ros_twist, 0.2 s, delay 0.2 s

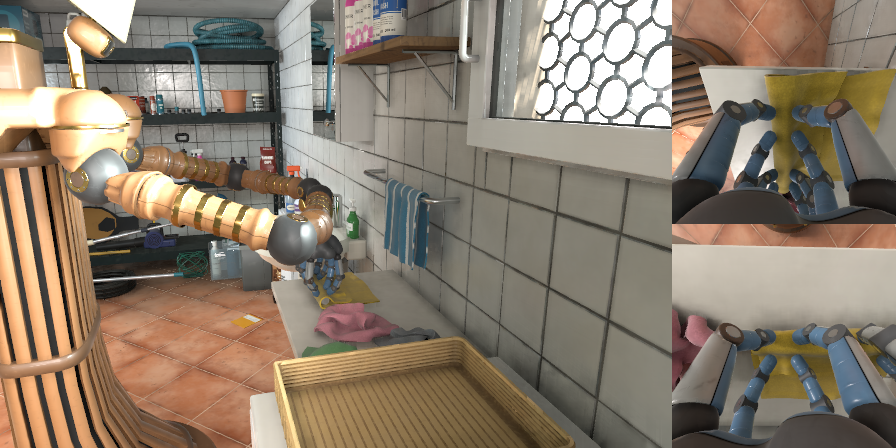R 642 -51 47, 0 0 -100, 74 68 0, 40, tips 0 -30 179, 30 0 178, 0 29 179, -29 0 178. L 648 88 46, 0 0 -100, 74 68 0, 40, tips 0 30 178, 30 0 179, 0 -30 179, -30 0 179. Base. Camera 264 -1393 611, 29 92 -25, 95 -31 -1

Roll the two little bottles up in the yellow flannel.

right_twist: {linear: {x: -0.029, y: -0.003, z: 0.006}, angular: {x: 0.00, y: 0.00, z: 0.00}}
right_gripper: {position: 0.040}
right_thumb: {thumb_x: 0.000, thumb_y: 0.000, thumb_z: 0.000}
right_index: {index_x: 0.000, index_y: 0.000, index_z: 0.000}
right_middle: {middle_x: 0.000, middle_y: 0.000, middle_z: 0.000}
right_ring: {ring_x: 0.000, ring_y: 0.000, ring_z: 0.000}
left_twist: {linear: {x: -0.032, y: 0.005, z: 0.010}, angular: {x: 0.00, y: 0.00, z: 0.00}}
left_gripper: {position: 0.041}
left_thumb: {thumb_x: 0.000, thumb_y: 0.000, thumb_z: 0.000}
left_index: {index_x: 0.000, index_y: 0.000, index_z: 0.000}
left_middle: {middle_x: 0.000, middle_y: 0.000, middle_z: 0.000}
left_ring: {ring_x: 0.000, ring_y: 0.000, ring_z: 0.000}
cmd_vel: {linear: {x: 0.000, y: 0.000}, angular: {z: 0.00}}
